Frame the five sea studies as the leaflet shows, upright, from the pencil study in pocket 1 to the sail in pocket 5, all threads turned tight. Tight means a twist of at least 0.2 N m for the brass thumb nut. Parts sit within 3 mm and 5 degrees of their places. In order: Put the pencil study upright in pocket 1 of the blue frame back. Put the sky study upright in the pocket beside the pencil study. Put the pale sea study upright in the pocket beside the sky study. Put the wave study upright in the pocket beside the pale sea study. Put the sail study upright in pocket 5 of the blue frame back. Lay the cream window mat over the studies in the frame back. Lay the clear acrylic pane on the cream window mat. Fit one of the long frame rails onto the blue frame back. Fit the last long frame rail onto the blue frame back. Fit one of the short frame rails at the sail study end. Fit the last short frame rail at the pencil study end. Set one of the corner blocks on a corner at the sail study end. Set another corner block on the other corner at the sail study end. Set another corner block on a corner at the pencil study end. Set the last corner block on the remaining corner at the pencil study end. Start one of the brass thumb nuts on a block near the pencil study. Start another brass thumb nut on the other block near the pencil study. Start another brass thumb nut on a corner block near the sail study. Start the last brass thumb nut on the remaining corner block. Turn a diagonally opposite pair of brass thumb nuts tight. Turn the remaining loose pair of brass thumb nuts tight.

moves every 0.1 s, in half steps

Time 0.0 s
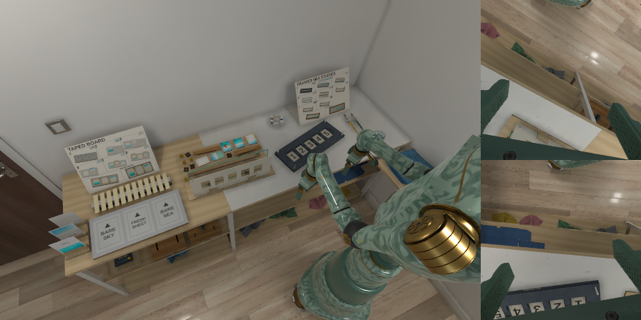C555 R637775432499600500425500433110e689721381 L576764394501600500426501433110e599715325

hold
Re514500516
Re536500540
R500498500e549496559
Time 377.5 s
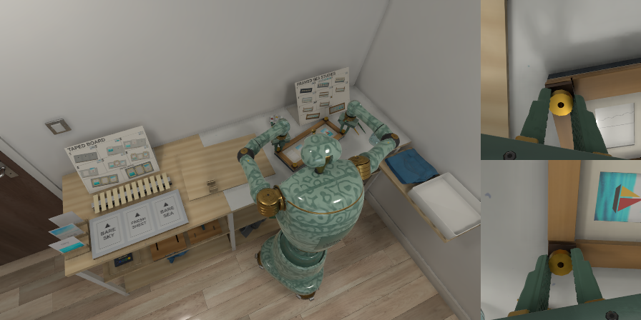C555 R669831541500600499427500569024e702779476 L559832504499600500599501513023e507782454

R499498498499620498500 L499496498500614500500
R499498498500612500500 L499496498500614500500
R501498497500572500500 L499496498498614501500
L500496500498606501500
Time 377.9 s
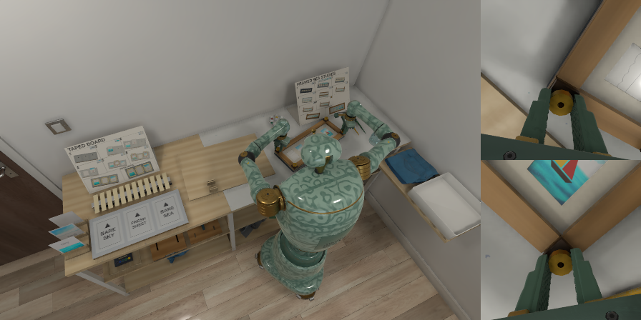C555 R669831540500600499492501600024e703778476 L559832504499600500577501436023e508787453

R499498498499506498500 L499496498498570501500
L499496498500526500500
R499498498500500500500
L499496498500500500500
hold
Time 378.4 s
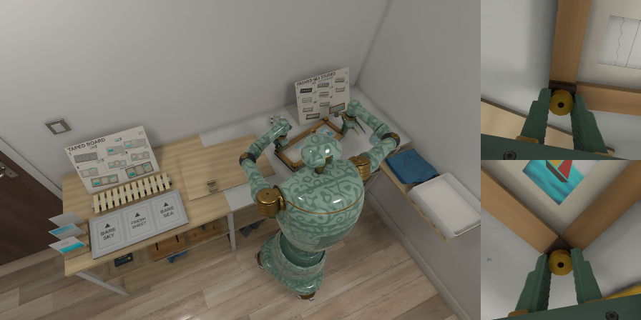C555 R669831540500600499495501600024e702778477 L559832504499600500554500416023e509789453

R499498498500500500510 L499496498500500500510
hold
hold
hold
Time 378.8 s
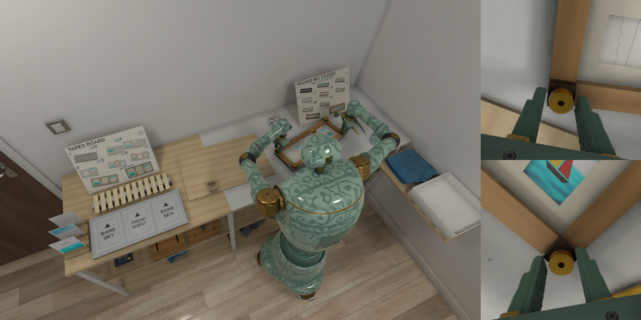C555 R668831540500600499495501600034e702778477 L559831504499600500554500416033e509789453

R499498498500492500500 L500500500500492500500
R499498498500452500500 L500500500500452500500
R502498499501410502500 L499498498500410500500
R502498499501388502500 L501498497502386499500
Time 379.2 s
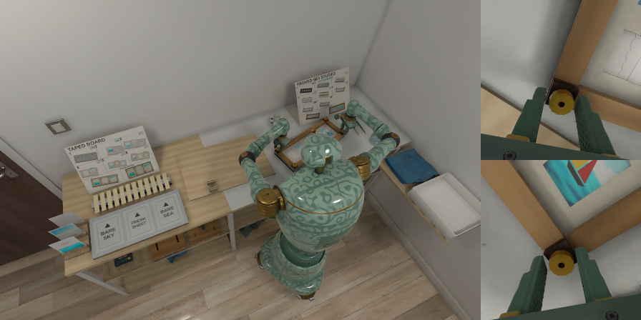C555 R668831540500600499463501593034e702778476 L559831504499600500578500438033e509786453

R502498499500384500500 L501498497502382499500
R499500498500382500500 L499498498502382499500
R499500498498382501500 L499498498500382500500
R499498498498382501500 L502498499500382500500
